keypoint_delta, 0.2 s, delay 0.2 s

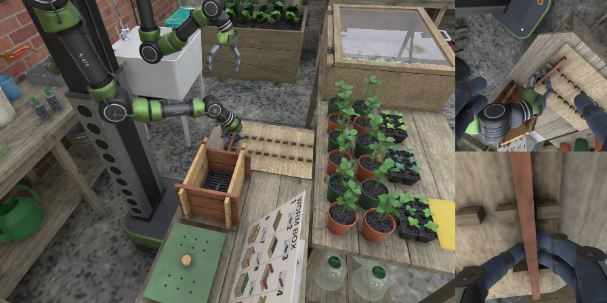R -14 832 897, 2 96 28, -97 -5 23, 8, tips 0 -13 145, 12 12 147, -12 12 146. L -44 561 1052, -18 92 -35, 92 28 27, 100, tips 0 59 146, 12 -58 147, -12 -58 147. Base. Camera 864, -3 71 70, 100 4 0

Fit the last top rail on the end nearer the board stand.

R500473500493500501508500498t500515493i500488494m500489495 L500500500496499499504501501t500500500i500500500m500500500 B500500500
